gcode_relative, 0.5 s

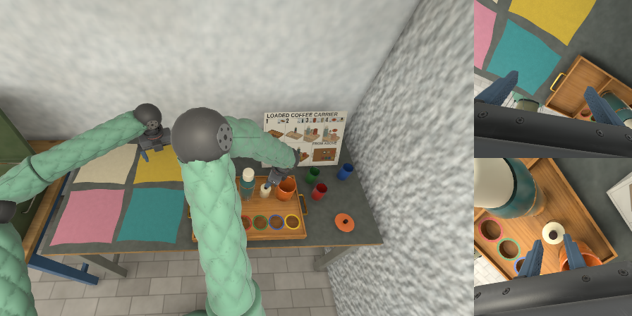R 558 -554 976, 14 15 -98, 73 -68 0, 34. L 737 -145 1127, 0 0 -100, 0 -100 0, 110. Base. Camera 120 -213 1902, 53 -22 -82, -34 -94 3

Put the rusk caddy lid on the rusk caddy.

T1 G91 G1 X-31.4 Y-36.5 Z34.0 A-1.3 B1.1 C-9.0 S34.4
